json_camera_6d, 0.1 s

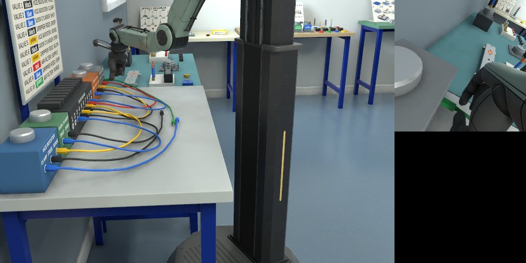R -399 -236 1976, -18 95 26, -6 -28 96, 5, tips 22 39 129, 24 74 131, 8 52 89, -14 48 80. Base. Camera 1357, -1 -94 -35
{"arm": {"position": [-0.399, -0.236, 1.976], "rotation": [-0.982, -0.158, -0.105, -0.058, -0.279, 0.959], "gripper": 0.005, "thumb": [0.022, 0.039, 0.129], "index": [0.024, 0.074, 0.131], "middle": [0.008, 0.052, 0.089], "ring": [-0.014, 0.048, 0.080]}, "base": [0.000, 0.000, 0.000]}

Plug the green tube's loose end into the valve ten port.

{"arm": {"position": [-0.398, -0.238, 1.976], "rotation": [-0.982, -0.157, -0.105, -0.058, -0.279, 0.959], "gripper": 0.006, "thumb": [0.022, 0.038, 0.129], "index": [0.024, 0.074, 0.130], "middle": [0.008, 0.052, 0.090], "ring": [-0.014, 0.048, 0.080]}, "base": [0.000, 0.000, 0.000]}
